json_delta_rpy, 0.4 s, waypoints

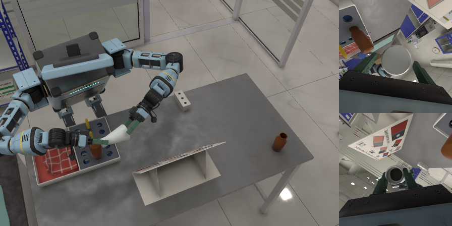R 561 -67 1100, 36 86 -35, -71 0 -71, 41. L 557 46 1101, 30 -90 -31, 70 0 71, 99. Base. Camera 1380 -298 2361, -50 36 -79, 54 84 4

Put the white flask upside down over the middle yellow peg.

{"right": {"position": {"x": -0.1, "y": 0.1, "z": 0.0}, "rotation": {"roll": 0.1, "pitch": 0.1, "yaw": 0.0}, "grip": 0.28}, "left": {"position": {"x": 7.1, "y": -20.4, "z": -6.3}, "rotation": {"roll": -0.1, "pitch": 0.0, "yaw": 0.0}}, "base": {"forward": 0.0, "left": 0.1, "turn_left": 0.0}}
